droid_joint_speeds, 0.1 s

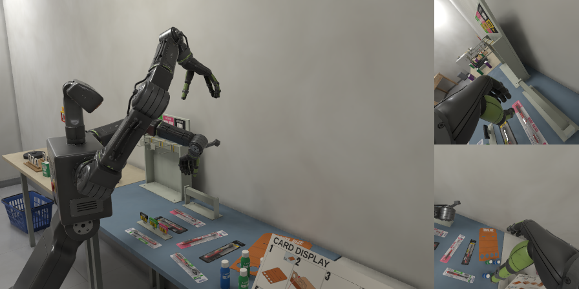R joints 150 24 -99 71 110 -98 46, 440 -119 651, 0 0 -100, 100 0 0, 96, tips 15 -12 123, 21 106 124, 4 106 125, -13 107 122, -28 104 102. L joints 102 23 -114 75 75 -107 142, 566 256 225, 7 13 -99, 5 -99 -12, 21, tips 14 -29 125, 21 -64 125, 4 -65 126, -13 -64 122, -27 -67 109. Torso joints 446. Base. Camera -167 -1473 863, 43 86 -26, 89 -45 -1

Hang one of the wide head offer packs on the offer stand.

[0.00, 0.00, 0.00, 0.00, 0.00, 0.00, 0.00, 0.00, 0.000, 0.000, 0.000, 0.000, 0.000, 0.000, 0.000, 0.000, 0.000, 0.000, 0.000, 0.000, 0.000, 0.000, 0.000, -0.40, -0.50, 0.14, -0.21, 0.03, 0.01, 0.30, 0.78, 0.000, 0.000, 0.000, 0.000, 0.000, 0.000, 0.000, 0.000, 0.000, 0.000, 0.000, 0.000, 0.000, 0.000, 0.000, 0.000, 0.000, 0.000, 0.00]
